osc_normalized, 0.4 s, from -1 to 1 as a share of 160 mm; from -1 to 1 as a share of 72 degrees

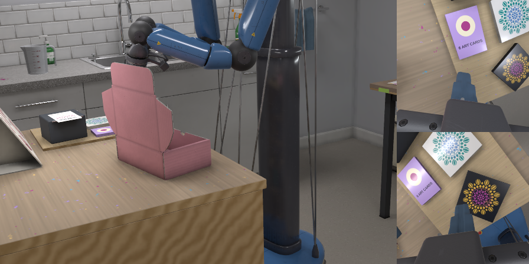R 387 -207 117, 28 -5 -96, -65 -74 -16, 0. L 468 -85 117, 8 -27 -96, -65 -74 15, 0. Base. Camera 1306 1354 484, -58 -76 -28, -78 62 -5

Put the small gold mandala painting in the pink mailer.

[-0.383, -0.206, -0.070, -0.002, -0.004, -0.313, 1.00, -0.103, -0.533, -0.063, 0.000, 0.001, -0.314, 1.00, 0.002, 0.002, 0.000]
